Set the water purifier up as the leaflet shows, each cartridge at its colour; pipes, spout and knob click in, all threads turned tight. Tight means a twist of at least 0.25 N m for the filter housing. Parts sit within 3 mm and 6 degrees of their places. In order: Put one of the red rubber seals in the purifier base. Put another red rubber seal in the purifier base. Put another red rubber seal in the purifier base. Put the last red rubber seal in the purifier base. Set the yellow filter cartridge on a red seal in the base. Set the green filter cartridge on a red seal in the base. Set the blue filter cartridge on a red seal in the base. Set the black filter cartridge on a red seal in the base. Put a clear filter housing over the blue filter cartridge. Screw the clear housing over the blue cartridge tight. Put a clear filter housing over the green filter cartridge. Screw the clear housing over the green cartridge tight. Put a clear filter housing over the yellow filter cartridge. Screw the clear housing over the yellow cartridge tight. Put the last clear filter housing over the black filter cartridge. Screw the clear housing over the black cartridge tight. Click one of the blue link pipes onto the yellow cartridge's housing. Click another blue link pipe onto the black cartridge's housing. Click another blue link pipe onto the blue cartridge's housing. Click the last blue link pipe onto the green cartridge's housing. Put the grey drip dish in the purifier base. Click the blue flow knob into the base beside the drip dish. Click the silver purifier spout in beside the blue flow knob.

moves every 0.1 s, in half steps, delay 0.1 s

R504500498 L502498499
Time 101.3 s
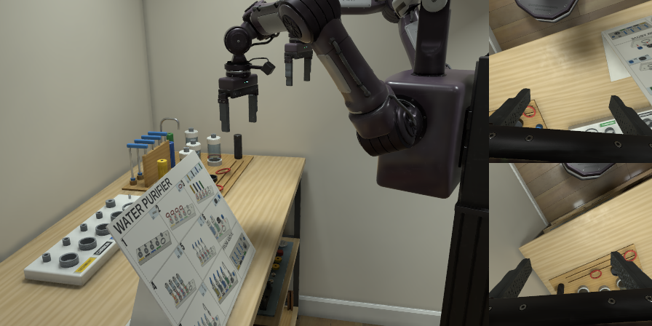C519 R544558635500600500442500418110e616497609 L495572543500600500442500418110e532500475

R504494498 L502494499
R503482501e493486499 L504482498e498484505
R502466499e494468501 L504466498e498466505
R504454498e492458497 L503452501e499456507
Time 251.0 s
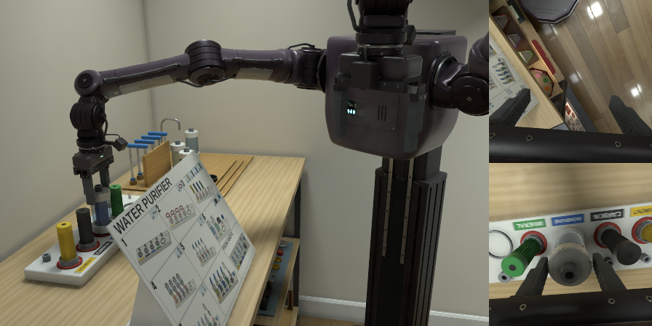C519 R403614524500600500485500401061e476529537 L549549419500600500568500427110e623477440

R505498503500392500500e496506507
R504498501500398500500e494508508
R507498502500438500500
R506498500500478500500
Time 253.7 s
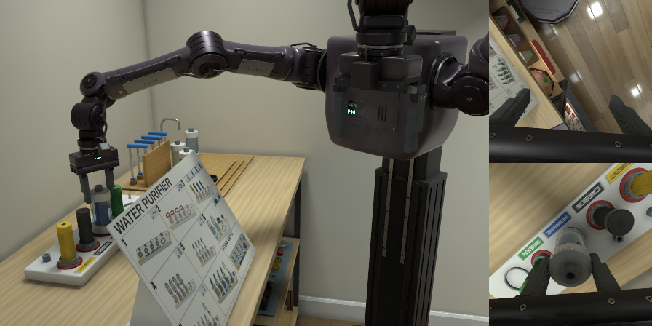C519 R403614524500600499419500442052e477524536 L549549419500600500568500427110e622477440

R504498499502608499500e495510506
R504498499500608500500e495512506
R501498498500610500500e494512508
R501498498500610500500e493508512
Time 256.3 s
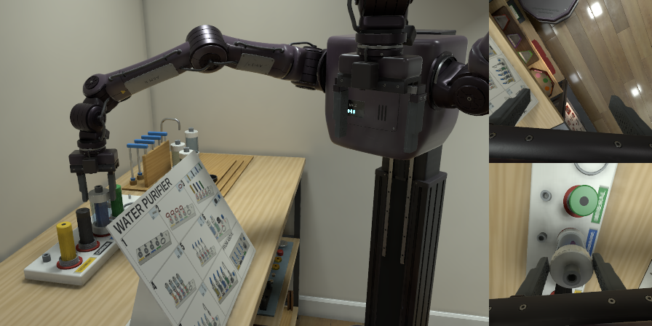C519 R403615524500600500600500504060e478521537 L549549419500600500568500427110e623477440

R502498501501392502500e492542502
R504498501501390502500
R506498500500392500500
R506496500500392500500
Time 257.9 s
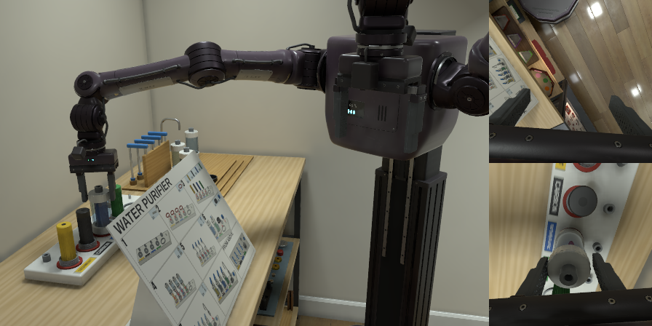C519 R403615524500600500404500473060e476530537 L549549419500600500568500427110e623477440

R507498502500392500500e499504502
R506498500500390500500e497506505
R507498502500390500500e497508509
R505498503500392500500e495510510 Le491500499
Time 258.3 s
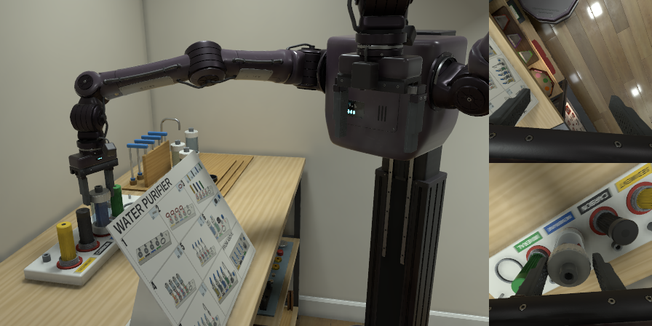C519 R403615524500600500446500416060e476530537 L549549419500600500568500427110e623477440

R505498503500390500500e497510509
R506498500500392500500e498508507
R506496500500392500500e498504507
R506498500500398500500e498504507
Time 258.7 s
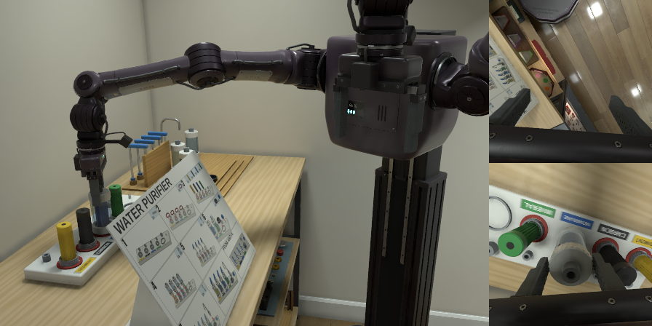C519 R403614524500600500526500403060e476531537 L548549419500600500568500427110e623477440

R507498502500436500500
hold
hold
R506498500500500500460
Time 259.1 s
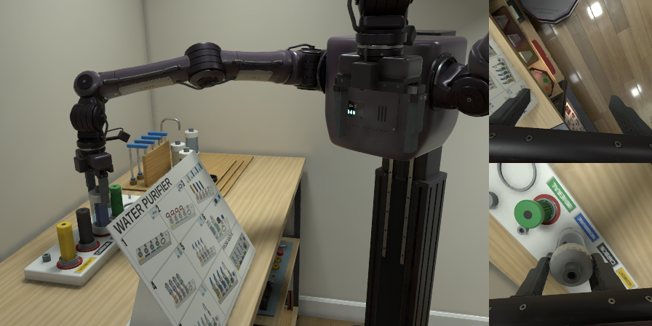C519 R403614524500600500569500427060e476531537 L549549419500600500568500427110e623477440

R504498501500500500460
R505498503500500500460
hold
R506498500500500500460
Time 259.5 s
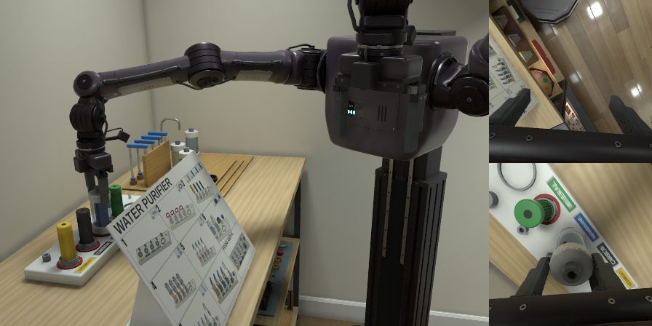C519 R403614524501600500569500428052e476531537 L549549419500600500568500427110e623477440

R505498503500500500490
R505498503501500502490
R505498503501500502490
hold
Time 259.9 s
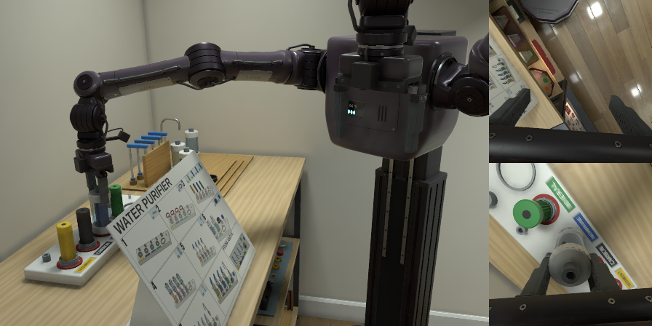C519 R403614524500600500569500427052e476531537 L549549419500600500568500427110e623477440

hold
hold
hold
R503498503500548500500
R503498503500594500500
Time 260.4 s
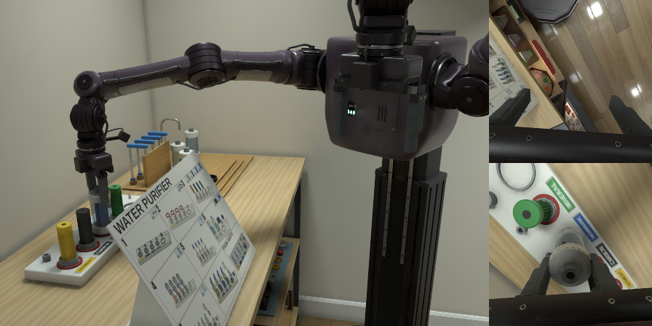C519 R403614524501600500558500418052e476530537 L549549419500600500568500427110e623477440

R503498503501608502500
R505498503501610502500
R504498501500610500500
R504498501500608500500e497500505
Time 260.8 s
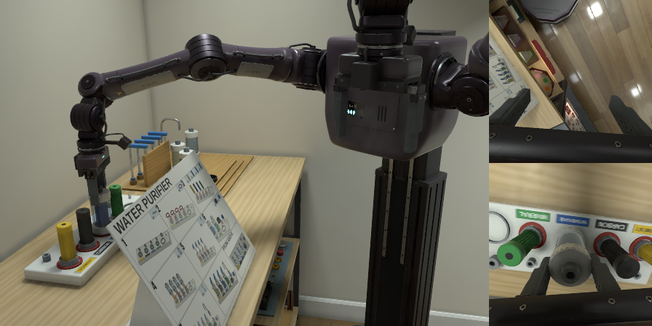C519 R403615524500600500478500402052e477525537 L548549419500600500568500427110e622477440

R504498501500608500500e497508503
R504498501502608499500e497506503
R504498499502610499500e497506503
R504498499502610499500e496512501
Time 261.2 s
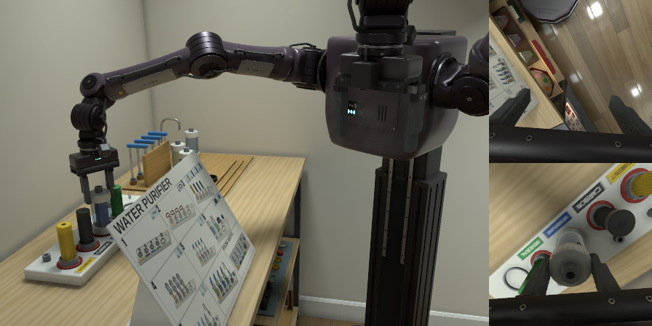C519 R403615524500600499419500441052e477525537 L549549419500600500568500427110e622477440

R504498499502608499500e495510506
R503498497502608499500e496504508
R501498498502610499500e495508506
R501498498500610500500e495508510
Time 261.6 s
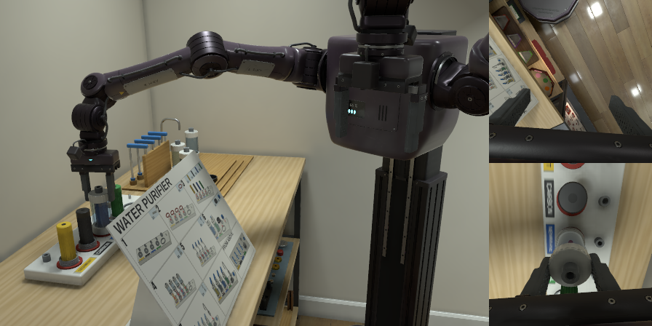C519 R404615525500600500405500531052e477525536 L549549419500600500568500427110e622477440

R501498498500608500500e496504507
R499498498500608500500e495504510
R499498498500610500500e494510508
R499498498500610500500e494510508
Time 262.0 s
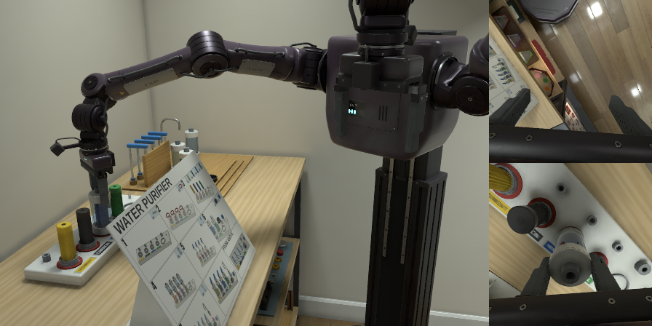C519 R404615524500600500459500591052e477525536 L549549419500600500568500427110e622477440

R498498499500608500500e494508508
R498498499500608500500e495506506
R498498501500610500500e495508506
R498498501500610500500e495508506
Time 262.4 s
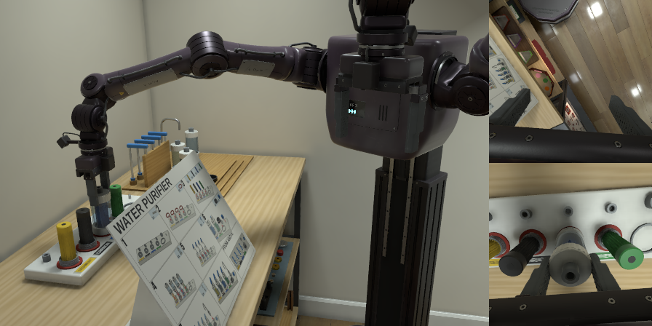C519 R404615524500600500530500595052e477525536 L549549419500600500568500427110e622477440

R498498501500610500500e496502507
R499498502501610502500e497498509
R499498502501608502500
R499498502500602500510
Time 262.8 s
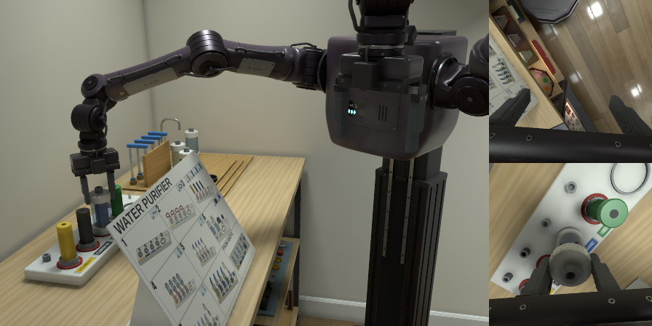C519 R404615524500600500595500532052e478523536 L549549418500600500568500427110e622477440

R501498504500564500508
R501498504
hold
hold
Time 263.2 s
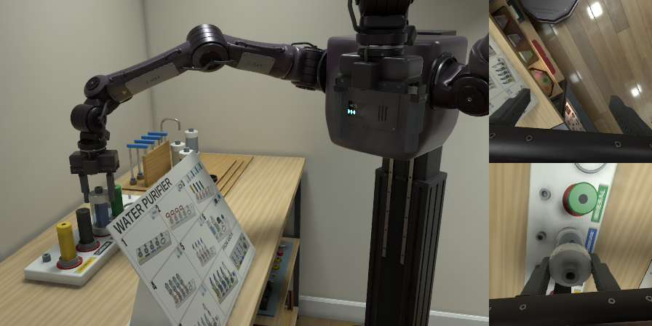C519 R404615524500600500600500504053e478521537 L549549418500600500568500427110e622477440

R502498501500500500500
hold
hold
R504498501500452500500
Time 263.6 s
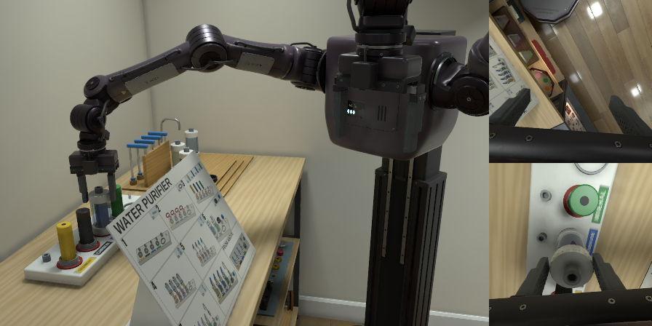C519 R403615524500600500600500504060e478521537 L548549419500600500568500427110e622477440

R502498501500406500500
R504500501500392500500
R504498501500392500500
R504498501500392500500
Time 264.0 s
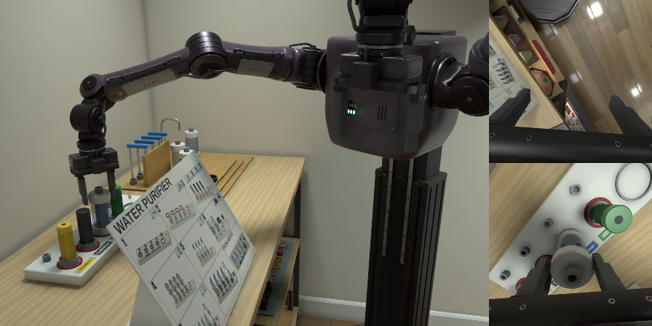C519 R403615524500600500576500565060e477525537 L548549419500600500568500427110e623477440

R505498503500392500500
R507498502500392500500
R506498500498392501500e495518504
R506498500498390501500e499504502
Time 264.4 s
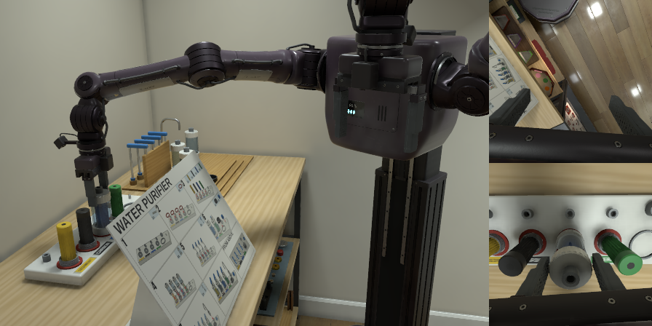C519 R403615524500600500504500600060e476530537 L549549419500600500568500427110e623477440

R506498500500390500500e497504505
R506498500500392500500e496508507
R505498503500392500500e495506506
R504498501500392500500e497500503
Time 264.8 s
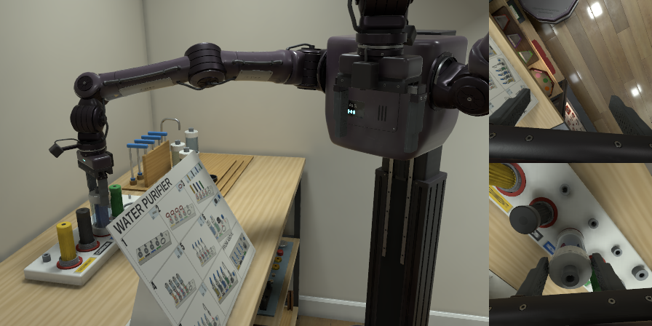C519 R403615524500600500428500570060e476531537 L549549419500600500568500427110e623477440

R504498501498392501500e497500505
R507496502498390501500e498508507
R507496502500390500500e496510507
R506498500500392500500e496506507
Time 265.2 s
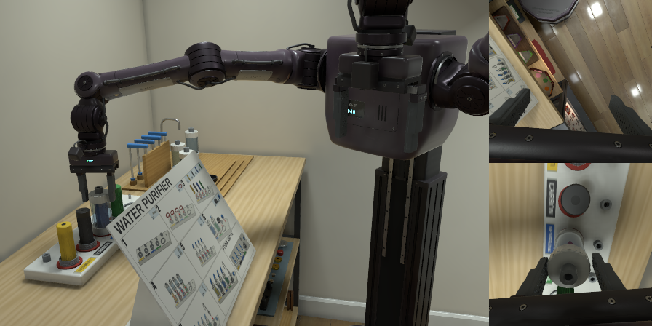C519 R403615524500600500400500494060e476530537 L549549419500600500568500427110e623477440

R504498501500392500500e495502506
R504498501500390500500e494506508
R507498502500390500500e496508507
R507498502500390500500e497506505
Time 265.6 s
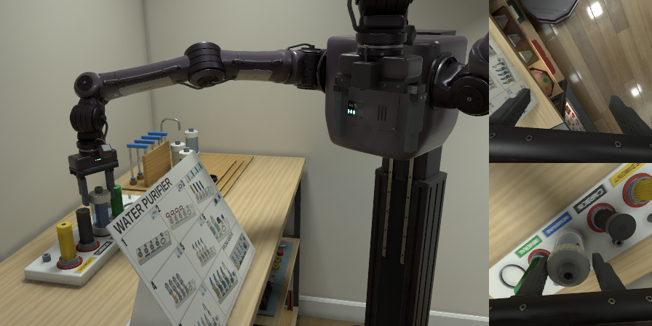C519 R403615524500600500446500416060e476531537 L549549419500600500568500427110e623477440

R506498500500392500500e497504503
R506498500500392500500e497504503
R506498500500390500500e495510506
R505498503500390500500e496506507
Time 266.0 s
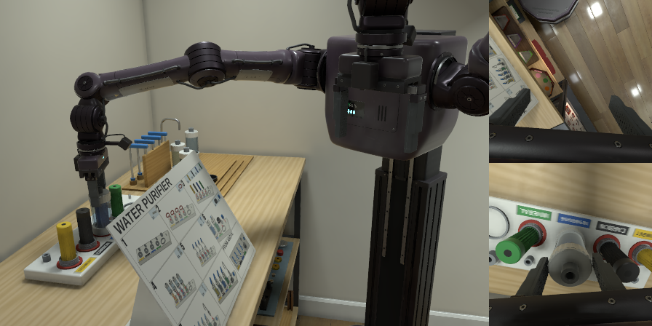C519 R403615524500600500527500404060e476531537 L549549419500600500568500427110e623477440

R505498503500400500500
R507496502500438500500
R507498502500478500500
hold
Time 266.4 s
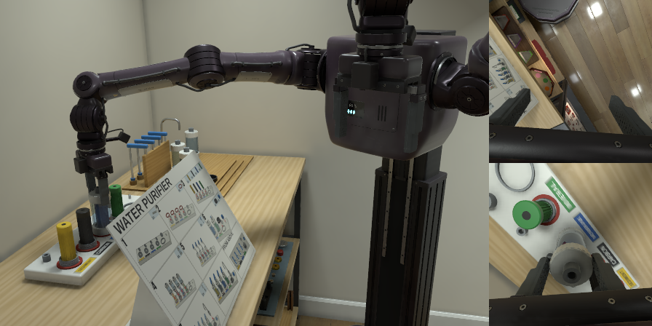C519 R403615524500600500568500427060e476532537 L549549419500600500568500427110e623477440

R506500500500500500460
R506498500500500500460
R507498502500502500460
hold
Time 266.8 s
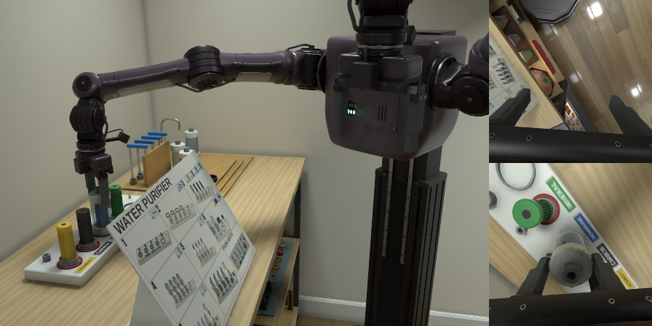C519 R403615524501600500569500427059e475532538 L549549419500600500568500427110e623477440

R505498503501500502460
R505498503501500502490
R505498503501500502490
R505498503501500502490
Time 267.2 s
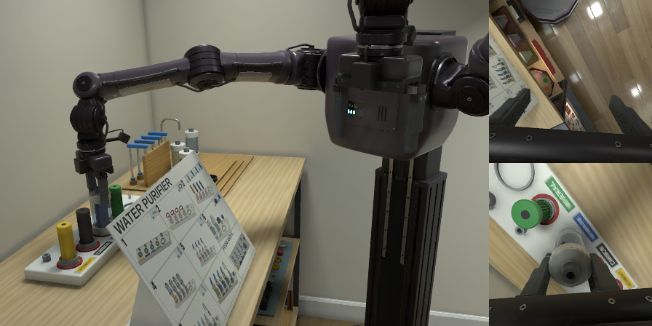C519 R403615524501600500569499427052e476532537 L549549419500600500568500427110e623477440

hold
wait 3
R503498503501542502500
R503498503501582502500e502484501
R505498503502596501500
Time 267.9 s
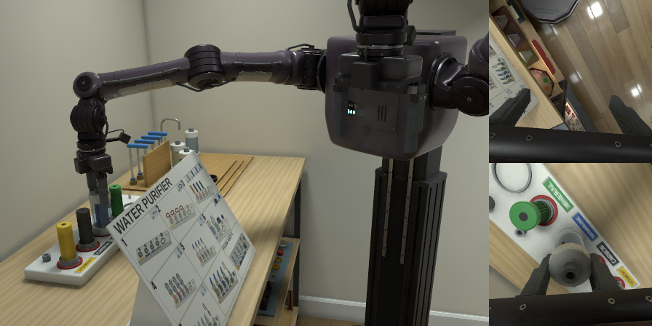C519 R403615524500600499551499414052e476530537 L549549419500600500568500427110e623477440

R505498503502598499500
R505498503502598499500
R505498503502596499500e499494503
R504498501502596499500e497504503
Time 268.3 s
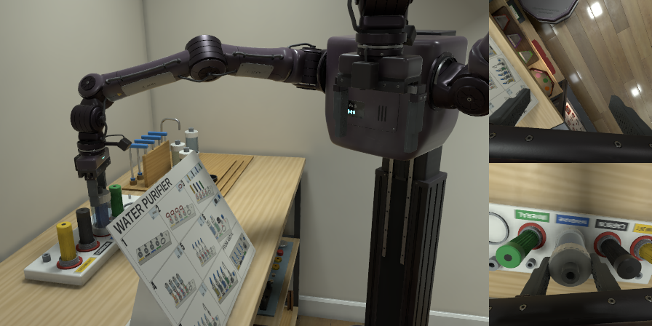C519 R403615524500600500489500401052e477526537 L549549419500600500568500427110e623477440

R504498501502598499500e497506503
R504498501502598499500e497506503
R504498499502596499500e495510506
R504498499502596499500e495510506
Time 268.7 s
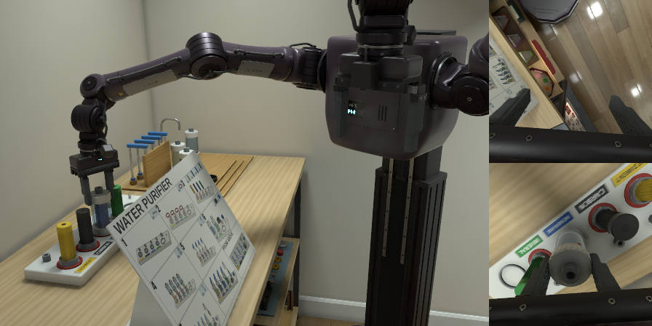C519 R403615525500600500418500442052e477525536 L549549419500600500568500427110e622477440

R504498499500596500500e496508507
R503498497500596500500e496506507
R503498497500596500500e496506507
R501498498500596500500e495508506
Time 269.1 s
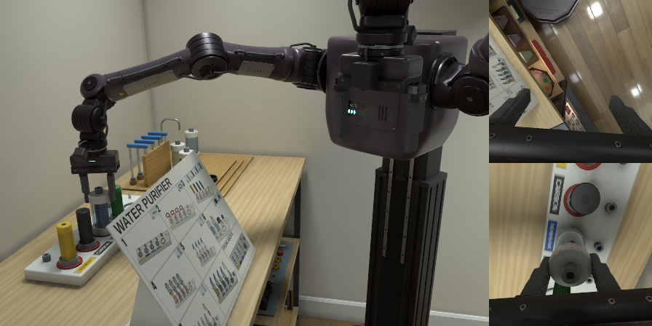C519 R404615525500600500400500503052e477525536 L549549419500600500568500427110e622477440

R501498498500594500500e495508506
R499498498498584501500e495508506
R499498498498570501500
R499498498500554500500
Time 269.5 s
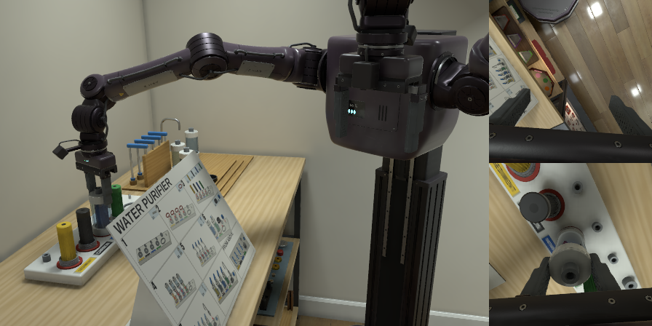C519 R404616525500600500425500567052e477526536 L549549419500600500568500427110e622477440

R499498498501544502500e496510507
R498498499499534502500
R498498499499524502500
R498498499501516502500
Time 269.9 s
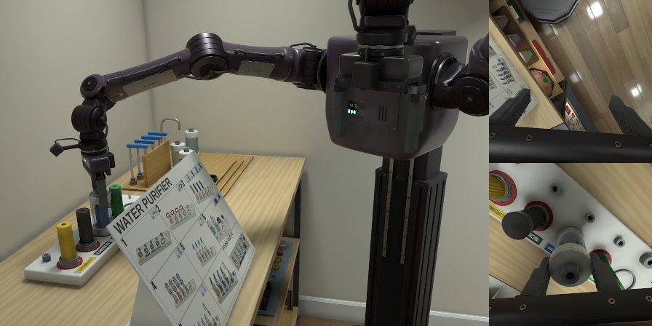C519 R404616524501600500453500588052e477525536 L549549419500600500568500427110e622477440

hold
hold
R502498501500500500500
hold
hold
